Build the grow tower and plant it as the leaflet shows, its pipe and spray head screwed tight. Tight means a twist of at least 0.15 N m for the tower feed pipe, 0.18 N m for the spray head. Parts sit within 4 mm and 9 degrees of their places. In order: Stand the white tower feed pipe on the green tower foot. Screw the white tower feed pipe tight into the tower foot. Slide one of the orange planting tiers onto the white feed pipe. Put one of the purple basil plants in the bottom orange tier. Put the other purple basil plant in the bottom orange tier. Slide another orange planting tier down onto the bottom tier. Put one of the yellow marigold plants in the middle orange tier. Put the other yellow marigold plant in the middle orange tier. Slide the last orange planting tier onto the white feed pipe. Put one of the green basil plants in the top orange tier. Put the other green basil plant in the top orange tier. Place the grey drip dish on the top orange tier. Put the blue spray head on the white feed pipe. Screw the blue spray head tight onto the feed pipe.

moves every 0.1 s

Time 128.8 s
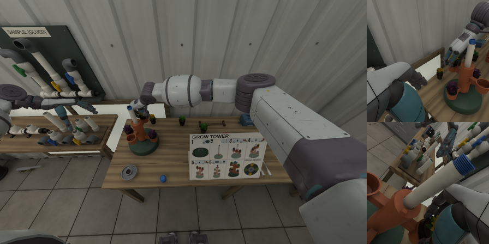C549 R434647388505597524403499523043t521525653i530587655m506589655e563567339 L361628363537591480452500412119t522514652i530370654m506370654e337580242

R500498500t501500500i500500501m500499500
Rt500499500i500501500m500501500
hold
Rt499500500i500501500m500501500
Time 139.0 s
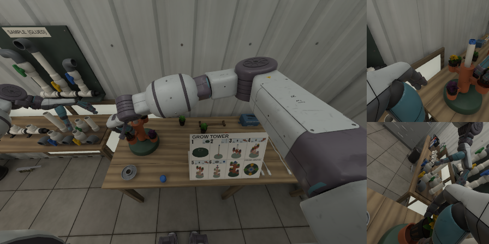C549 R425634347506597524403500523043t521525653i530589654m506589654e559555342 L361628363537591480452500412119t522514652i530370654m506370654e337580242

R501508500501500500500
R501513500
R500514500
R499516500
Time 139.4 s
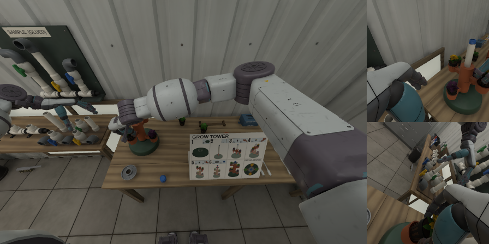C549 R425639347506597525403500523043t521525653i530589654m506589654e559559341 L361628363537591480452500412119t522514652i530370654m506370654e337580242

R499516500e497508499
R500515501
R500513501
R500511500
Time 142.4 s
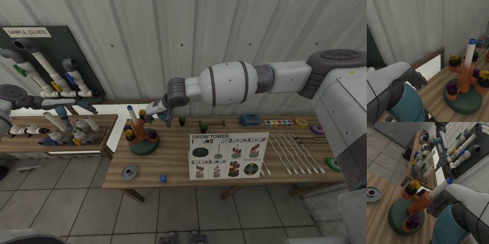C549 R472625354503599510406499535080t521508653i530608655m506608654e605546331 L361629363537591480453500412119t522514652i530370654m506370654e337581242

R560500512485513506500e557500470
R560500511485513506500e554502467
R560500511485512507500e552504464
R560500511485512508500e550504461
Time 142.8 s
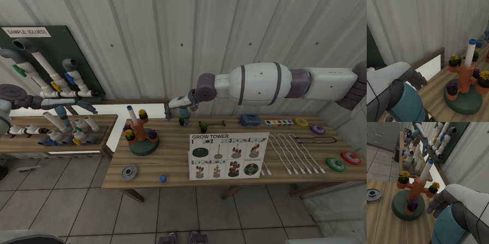C549 R496625358493599490414500551080t521508653i530608655m506608654e627547318 L361628363537591480453500412119t522514652i530370654m506370654e337580242

R560501511486513509500e547506459
R561501511487513509500e543508458
R561501511487513509500e540509457
R561503510487512510500e536510457
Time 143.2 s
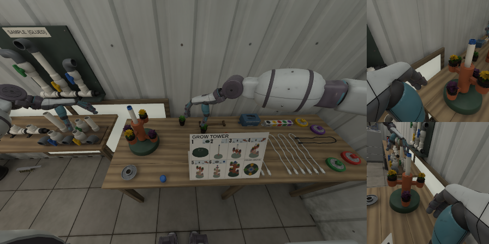C549 R520625361477594475425500566080t521508653i530608655m506608654e645550301 L361628363537591480453500412119t522514652i530370654m506370654e337580242

R560503510488513511500
R560505510488513511500
R558511509488513512500
R556517509489512512500e519514466
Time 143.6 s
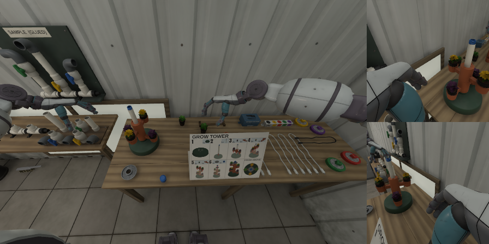C549 R542627365457584466438500578080t521508653i530608655m506608654e656555284 L361628364537591480453500412119t522514652i530370654m506370654e337581242

R553527508491511511500e515515471
R550533508493510510500e510516477
R547539506495507507500
R545539507497504504500
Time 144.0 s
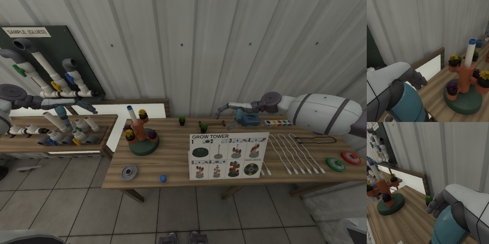C549 R562640368444575465447500585080t521508653i530608655m506608654e661562274 L361628363537591480453500412119t522514652i530370654m506370654e337580242

R545541506
R545541506
R545539507e497514500
R544539507e495514503
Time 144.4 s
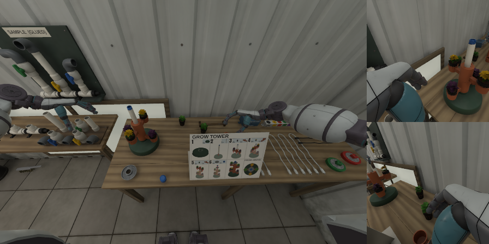C549 R580656370443574465448501585080t521508653i530608655m506608654e660569272 L361628363537591480452500412119t522514652i530370654m506370654e337580242

R542538507e494515505
R539536506e493520503
R531528504e494520501
R520518502
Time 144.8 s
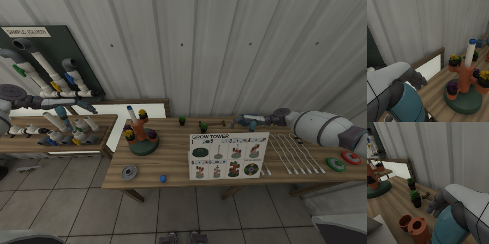C549 R594668372443574464448501585080t521508653i530608655m506608654e658576273 L361628363537591480452500412119t522514652i530370654m506370654e336580242

R510508501
hold
hold
R499500500500500500500
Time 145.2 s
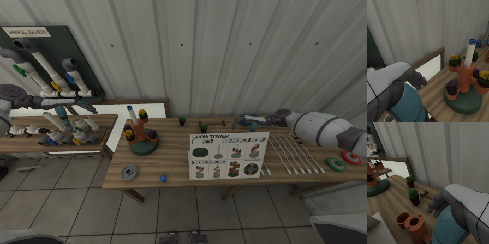C549 R596670372443574465448501585080t521508653i530608655m506608654e657577273 L361628363537591480452500412119t522514652i530370654m506370654e337580242

hold
hold
R496502501
R490505502
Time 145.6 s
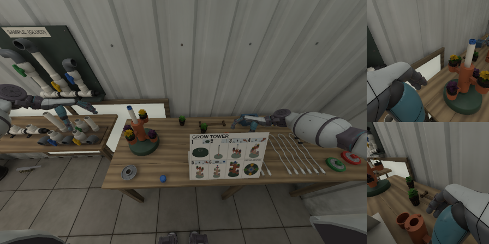C549 R595670373443574465448501585080t521508653i530608655m506608654e657578273 L361628363537591480452500412119t522514652i530370654m506370654e337580242

R479511504
R471515506
R469518502
R474520497t500503500i500499500m500498500
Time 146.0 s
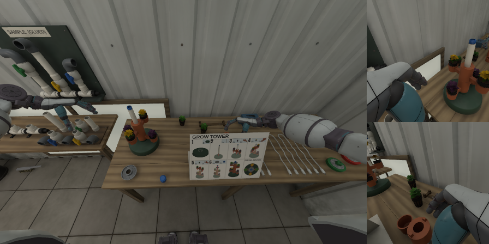C549 R584676373443574464448501585080t521508653i530608655m506608654e654582277 L361628363537591480452500412119t522514652i530370654m506370654e337580242

R481519492t500506500i500496500m500495500
R487516492t500509500i500492500m500492500
R492510495t500511500i500490500m500490500
R495506497t500511500i500489500m500489500
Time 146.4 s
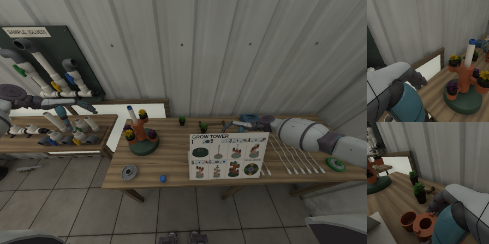C549 R579682371443574465448501585060t521519653i530599655m506598654e652586277 L361628363537591480452500412119t522514652i530370654m506370654e336580242

R498503499t500509500i500490500m500490500
Rt500499500i500499500m500501500
Rt501509499i500495499m500501500
Rt501520497i500490498m500498499
Rt501523495i500486497m500494498
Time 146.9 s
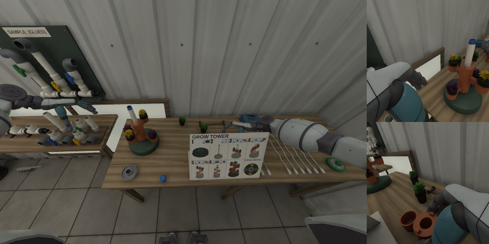C549 R579682371443574465448501585053t522523653i530596655m505596654e652586277 L361628363537591480452500412119t522514652i530370654m506370654e337580242

Rt501525495i500481497m501490498
Rm501489498
R500498500
R500493500t502525495m500490498
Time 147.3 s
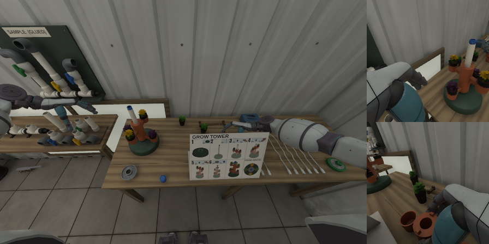C549 R579682371443574465448501585052t521523653i531595655m506595654e652586277 L361628363537591480452500412119t522514652i530370654m506370654e337580242

R500485500
R500476500
R500472500
R500475500
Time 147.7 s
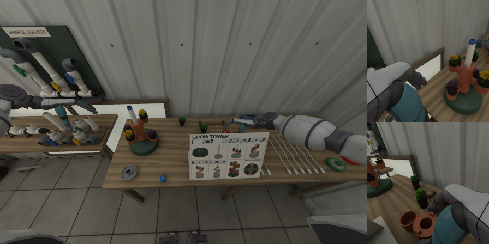C549 R579673371443574465448501585052t521523653i530595655m506595654e655582275 L361628363537591480452500412119t522514652i530370654m506370654e337580242

R500482500
hold
R500497500
hold
hold
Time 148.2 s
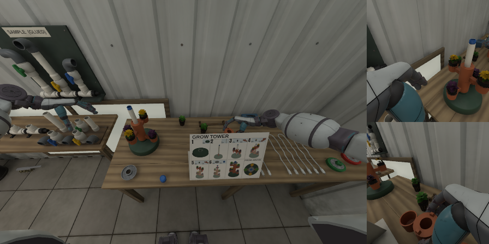C549 R579670371443574465448501585052t521523653i530595655m506595654e656580274 L361628363537591480452500412119t522514652i530370654m506370654e337580242

hold
R495495500
R487489500e502493501
R475479500500501500500e503488502
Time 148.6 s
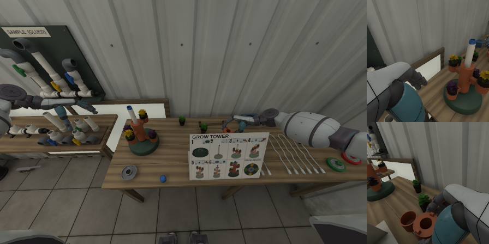C549 R575667371443574465448501585052t521523653i530595655m506595654e656578274 L361628363537591480452500412119t522514652i530370654m506370654e336580242

R466471499500502500500e503485502
R459464499501503500500e503483503
R457463499500503500500e502483505
R456463499500503500500e501484508
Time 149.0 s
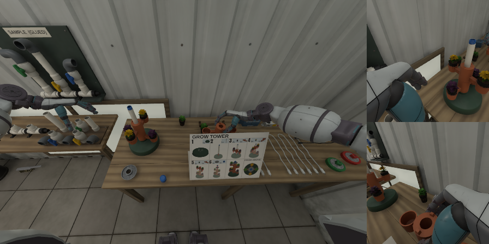C549 R559654371442574467451501587052t521523653i530595655m506595654e658572276 L361629363537591480452500412119t522514652i530370654m506370654e337581242

R456462499500503500500e499483510
R456461499500503500500e498482512
R455462499500503501500e496481514
R455463499500503501500
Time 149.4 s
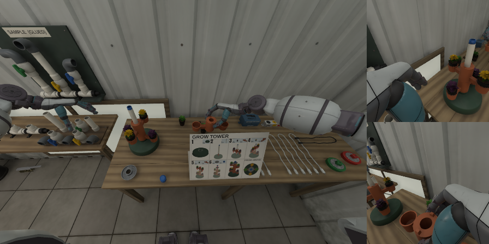C549 R542639370440574469455501589052t521523653i530595655m506595654e657565281 L361629363537591480452500412119t522514652i530370654m506370654e337581242

R455462499500503500500
R456462499500503500500
R456463499500504500500e489475523
R456461500500504501500e487473524
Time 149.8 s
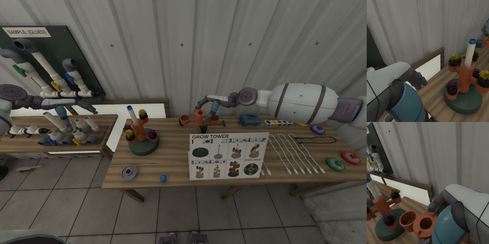C549 R524624370439574473460501591052t521523653i530595655m506595654e653557288 L361628363537591480452500412119t522514652i530370654m506370654e337580242

R456461499500503500500
R455462499500503500500
R455463499500503500500
R456462499500504500500
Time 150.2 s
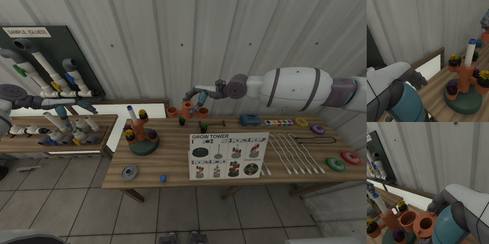C549 R506609370438574475463501593052t521523653i530595655m506595654e647547299 L361629363537591480452500412119t522514652i530370654m506370654e337581242

R456461499500504500500e479482524
R456461499500503500500t503525495i499482497e477483525
R455462499500503501500e474486525
R455463500500504501500e472488526
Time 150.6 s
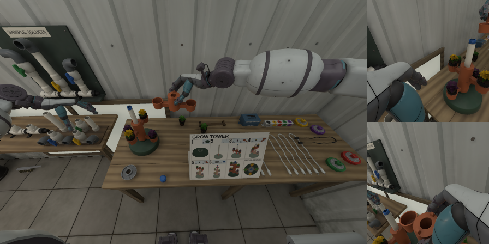C549 R488594370437574478468501595052t522523653i530595655m506594654e637541309 L361629363537591480452500412119t522514652i530370654m506370654e337581242

R453465499501504500500e469488526
R450475499500503500500e464493529
R446481498500503500500e459497530
R444494499500504500500e455503532
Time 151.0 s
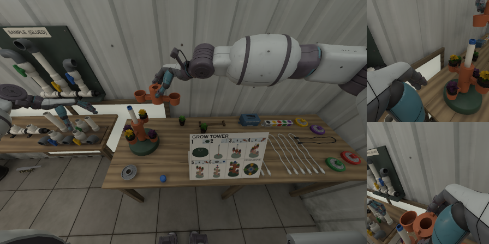C549 R468584370436574481472501596052t522522653i530595655m506594654e623537320 L361629364537591480452500412119t522514652i530370654m506370654e337581242

R443501499501504500500e452508531
R442505499501503501500e449511529
R443505499501503501500e448512525
R445508499500503500500e448512522
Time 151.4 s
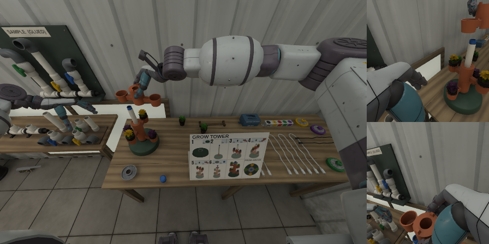C549 R445586369435574484476500597052t522522653i530595655m506594654e603540331 L361628363537591480452500412119t522514652i530370654m506370654e337580242

R450510499500503500500e451513518
R462510499e463511513
R476508500e476509508
R490504501e489505503
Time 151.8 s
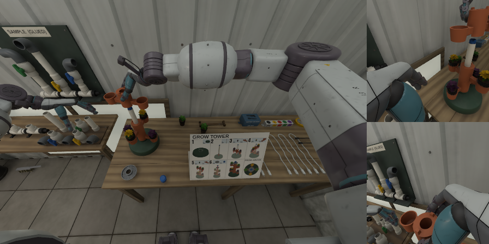C549 R431589369435574485478501598052t522522653i530595655m506594654e588544337 L361629363537590480452500412119t522514652i530370654m506370654e337580242

R498501500e497502501
hold
hold
hold
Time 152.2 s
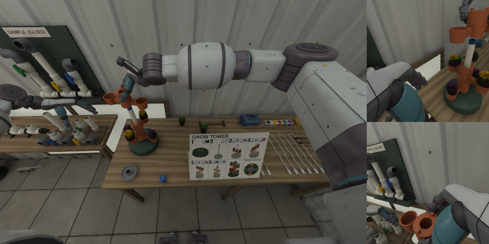C549 R430589369435574485478500598052t522522653i530595655m506594654e587544338 L361628363537591480452500412119t522514652i530370654m506370654e336580242

R500501500
R501504499
R501508499500501500500
R501510500
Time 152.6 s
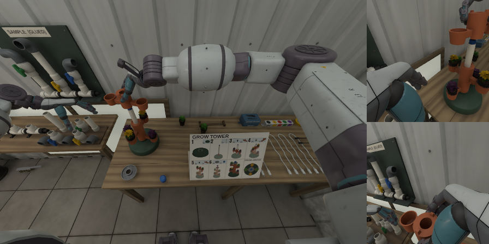C549 R431592369435574486479500598052t522522653i530595655m506594654e587546338 L361628363537591480452500412119t522514652i530370654m506370654e337580242

R501514500
R501515500
R500517500e500509499
R500520500
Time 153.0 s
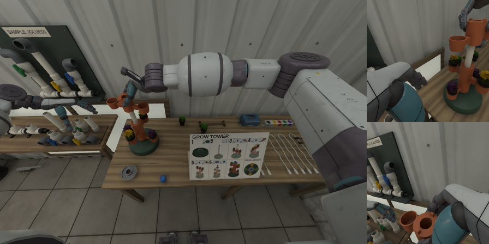C549 R431598369435574486479500598052t522522653i530595655m506594654e587550337 L361628363537591480452500412119t522514652i530370654m506370654e337580242

R500526500
R501535500e499524499
R500541500e498527498
R500541501e498527497
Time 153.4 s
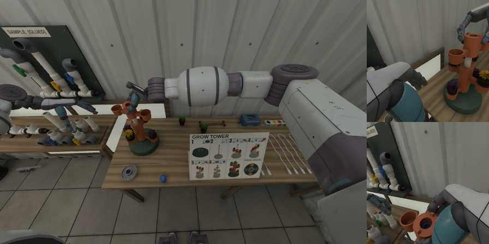C549 R431612369435574486479500598052t522522653i530595655m506594654e586558337 L361628363537591480452500412119t522514652i530370654m506370654e337580242

R500536499
R500531499
R500521500
R500514500
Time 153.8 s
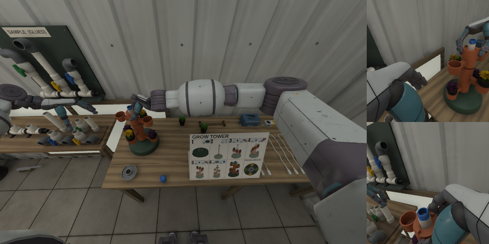C549 R431623369435574486479500598052t522522653i530595655m506594654e586568335 L361628363537591480452500412119t522514652i530370654m506370654e337580242

R500507500
R500505499
hold
hold
R500500500t500513498i499491499m500495499
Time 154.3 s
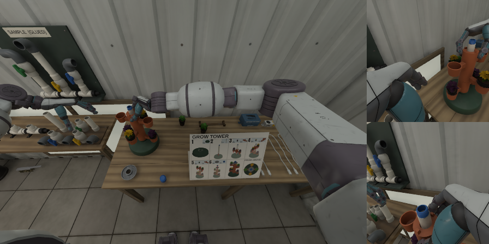C549 R431625369434574486479500598053t522522653i530595655m506594654e586570335 L361628363537591480452500412119t522514652i530370654m506370654e337580242

Rt499500500i500499500m500500501
R500499501t500499500i500501500m500501500
hold
Rt500501500i500501500m500501500
R501499500t500500499i500501500m500502500
R507496501500499500500t500496500i500505500m500505500e505490501
R514492503500498499500t500491500i500509500m500508500
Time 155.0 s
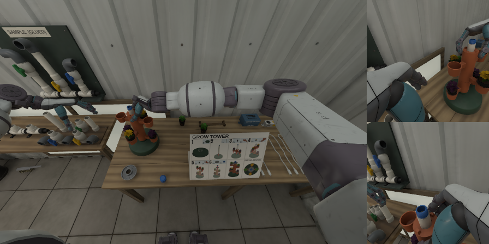C549 R432624369435574485479500598059t522519653i530598655m505598655e587569335 L361628363537591480452500412119t522514652i530370654m506370654e337580242

R524487507500496496500t499489500i500510500m500510500
R531487510501493494500t499499500i500499500m500501500
R536490515503490492500t500501500i500498500m501500500e520450499
R540499518503488490500t500502500m500498500
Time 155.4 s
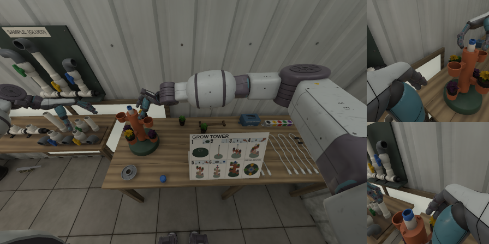C549 R443620373441579482470500595070t522513653i530603655m506604655e594555335 L361628363537591480453500412119t522514652i530370654m506370654e336580242

R542507522504486489500
R544515525504485488500
R544520528505485488500e498456499
R543521529506485488500e496465499
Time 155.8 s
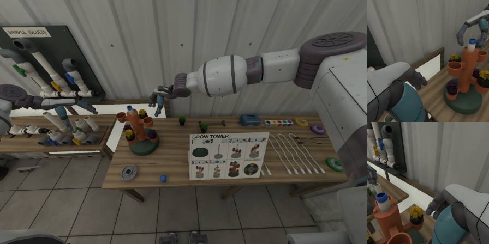C549 R461626382458588477452500588070t522513653i530603655m505603655e597536334 L361629363537591480452500412119t522514652i530370654m506370654e337580242

R543522528507485489500e500483498
R544524526507485489500e508504498
R544524527508485490500e515519496
R544526526508485490500e516527496
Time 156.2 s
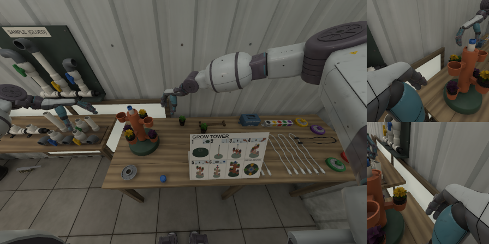C549 R479635393476595479435500576070t522513653i530603655m505603655e600536333 L361629363537591480453500412119t522514652i530370654m506370654e337580242

R543527525509485491500e515529495
R540531523509485491500e512530495
R538536522510485491500e509531495
R536537522511486492500e506531495
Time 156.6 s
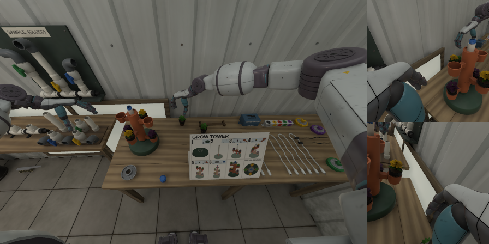C549 R496647403491599488421500562070t522513653i530603655m505603655e605548331 L361628363537591480452500412119t522514652i530370654m506370654e336580242

R534538520510487494500e505530495
R532537518508488495500
R525529513506492496500
R517518509
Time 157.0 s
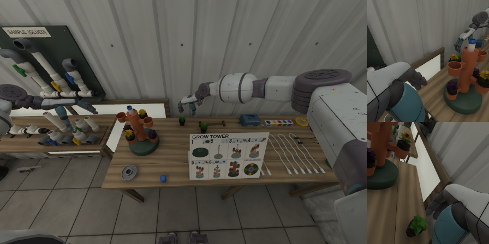C549 R509662410499600498412500548070t522513653i530603655m505603655e606560329 L361629363537591480452500412119t522514652i530370654m506370654e336580242

R507506505
R502504501
hold
hold
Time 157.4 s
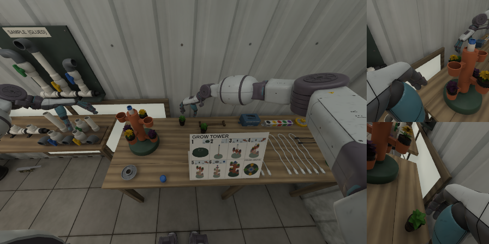C549 R511664412500600500412500548070t522513653i530603655m505603655e607562329 L361628363537591480452500412119t522514652i530370654m506370654e337580242

hold
R497504500
R492509500
R484518501
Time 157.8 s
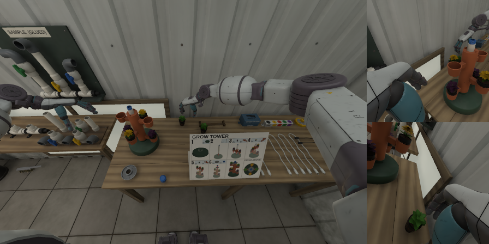C549 R509666412500600499412500548070t522513653i530603655m505603655e605563329 L361628363537591480452500412119t522514652i530370654m506370654e336580242

R478524502
R474528502e473517508
R476528502t500501500i500499500m500498500e474517507
R484526502501499500500t500505500i500495500m500495500e480517503
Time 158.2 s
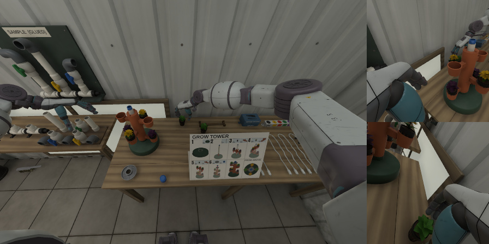C549 R500675413500600499412500548070t522513653i530603655m505603655e596569332 L361628363537591480452500412119t522514652i530370654m506370654e337580242

R494526500t500508500i500492500m500491500e488518500
R500520500t500511500i500490500m500490500
R500515500t500511500i500490500m500489500
R500508500t500510500m500495500
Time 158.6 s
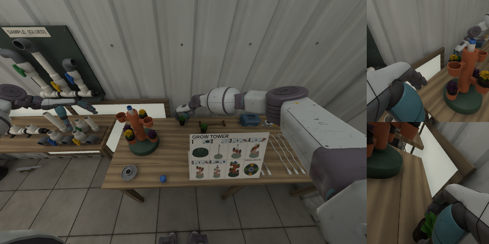C549 R498684412500600500412500547047t522524653i530592655m505591655e592575331 L361628363537591480452500412119t522514652i530370654m506370654e336580242

Rt500497500i500494500m500494500
Rt500501499i500496499m500499499
Rt500507499i500494499m500498499
Rt501513498i500494498
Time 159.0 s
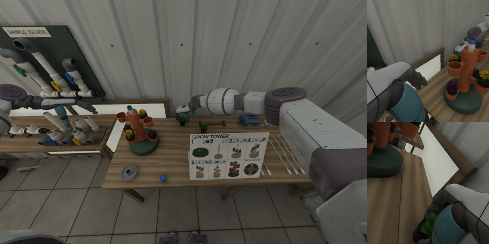C549 R499685413500600500412500547045t522523653i530588655m505589654e592576331 L361628363537591480452500412119t522514652i530370654m506370654e337580242

Rm501498499
Rt501513498i499493498m501496499
R500499501i499492499
R500494501
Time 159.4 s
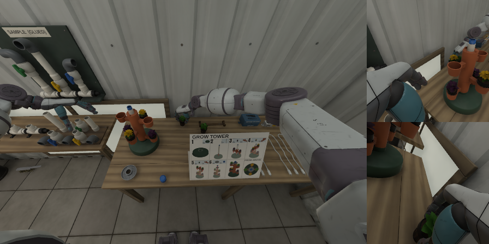C549 R499685413500600500412500547044t522525653i530589655m506589654e592576331 L361628363537591480452500412119t522514652i530370654m506370654e337580242

R500486501
R500476500
R500471499e508478502
R500475500e506480502
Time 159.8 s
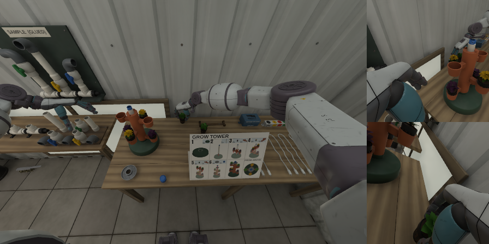C549 R499675413500600500412500547044t522525653i530589655m506589654e594571332 L361628363537591480452500412119t522514652i530370654m506370654e336580242

R499483500
R500494499
hold
hold
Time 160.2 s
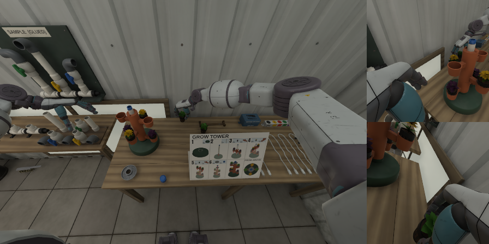C549 R499672413500600500412500547044t522525653i530589655m506589654e596567332 L361628363537591480452500412119t522514652i530370654m506370654e337580242

hold
hold
R496495497500501500500
R492488493500502500500
R484477486500505500500
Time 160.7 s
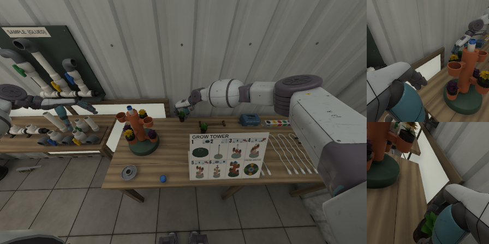C549 R497671411500600500412500548044t522525653i530589655m506589654e596565333 L361628363537591480452500412119t522514652i530370654m506370654e337580242

R479469479500508500500e495450508
R475464475500511500500e494447507
R476463475500512500500e499462503
R475463474499513500500e503477500
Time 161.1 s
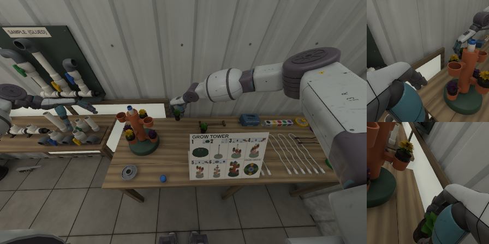C549 R489657403500600500420500559044t522525653i530589655m506589654e595547335 L361628364537591480452500412119t522514652i530370654m506370654e337581242

R476460475499514500500
R474454477500514500500
R475456475500514500500
R474457474500514500500e494483502
